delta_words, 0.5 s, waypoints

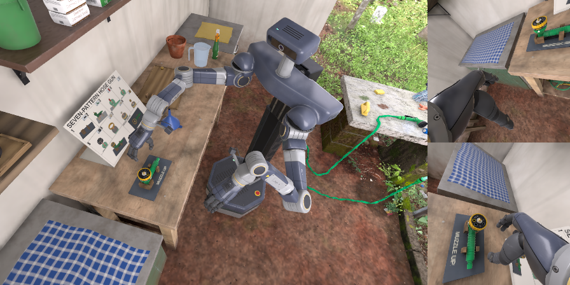R -227 809 515, -1 100 0, -68 -1 -73, 64, tips 15 9 124, 24 89 125, 6 87 125, -10 40 66, -21 39 60. L 112 809 323, 0 100 0, 86 0 50, 96, tips 15 12 123, 21 -106 124, 4 -106 125, -13 -107 122, -28 -104 102. Base. Camera 982, 9 80 59, 99 -11 0

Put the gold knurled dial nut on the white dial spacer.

R left 13 up 6 away 201 cw 14 tipright 1 close 25t500512500i500484500m500487500r500500501l500500499 L away 1 tipaway 0 B500500500
